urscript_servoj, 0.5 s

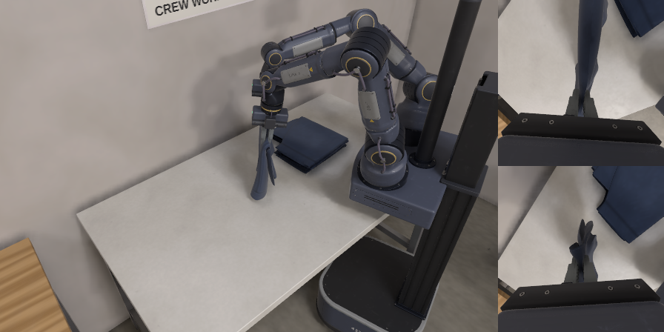R joints -39 59 3 57 -20 70 103, 522 151 272, 11 8 -99, -82 -56 -14, 8. L joints 18 10 15 110 -33 56 -42, 414 308 272, 12 8 -99, -81 -56 -14, 8. Torso joints 583. Base. Camera -156 1162 983, 47 -63 -62, -82 -57 -5
servoj([-0.6776, 1.0287, 0.0554, 1.0024, -0.3482, 1.2205, 1.7946]) # right
rq_move(236) # right
servoj([0.3186, 0.1679, 0.2646, 1.9233, -0.5700, 0.9791, -0.7416]) # left
rq_move(236) # left
set_torso([0.583])
set_base([0.000, 0.000, 0.0000])

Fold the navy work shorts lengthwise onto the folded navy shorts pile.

servoj([-0.5806, 1.0522, 0.1371, 0.9505, -0.3708, 1.1374, 1.4582]) # right
rq_move(245) # right
servoj([0.1610, 0.1821, 0.2702, 1.9985, -0.7389, 0.9900, -0.1867]) # left
rq_move(244) # left
set_base([0.000, 0.000, -0.0002])
